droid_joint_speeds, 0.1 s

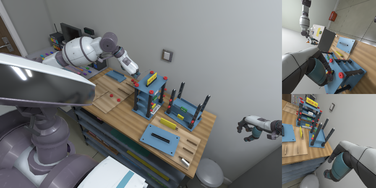R joints 123 75 -115 83 123 -51 -47, 710 -553 205, 0 1 -100, 74 67 1, 16, tips 22 32 153, 23 84 155, 9 54 92. L joints 90 52 -56 116 90 -71 -54, 663 125 352, 54 0 -84, 20 97 13, 2, tips 21 -39 153, 25 -68 155, 9 -56 78. Torso joints 514. Base. Camera 16 -265 890, 66 34 -67, 50 -86 5

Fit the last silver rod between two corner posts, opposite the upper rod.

[0.01, 0.01, 0.00, 0.01, -0.01, 0.00, 0.01, 0.86, 0.000, 0.000, 0.000, 0.000, 0.000, 0.000, 0.000, 0.000, 0.000, 0.22, -0.35, -0.09, 0.23, -0.29, -0.21, 0.59, 1.00, 0.000, 0.000, 0.000, 0.000, 0.000, 0.000, 0.000, 0.000, 0.000, 0.000, 0.000, 0.000, 0.00]
